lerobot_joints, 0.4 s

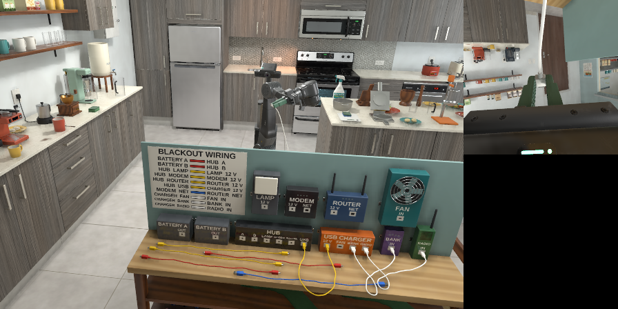R joints -40 12 67 -72 106 83, 466 50 491, 43 -83 -35, 89 46 0, 16. Torso joints 313. Base. Camera 2288 44 983, -91 -11 -40, -13 99 2
{"j1.pos": -40.1, "j2.pos": 11.7, "j3.pos": 66.7, "j4.pos": -71.9, "j5.pos": 106.0, "j6.pos": 83.5, "grip.pos": 14, "t1.pos": 313.4, "forward.pos": 0.0, "left.pos": 0.0, "turn_left.pos": 0.0}

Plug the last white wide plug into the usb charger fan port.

{"j1.pos": -39.1, "j2.pos": 4.0, "j3.pos": 66.5, "j4.pos": -80.9, "j5.pos": 99.6, "j6.pos": 71.9, "grip.pos": 0, "t1.pos": 313.4, "forward.pos": -0.1, "left.pos": 0.0, "turn_left.pos": 0.0}
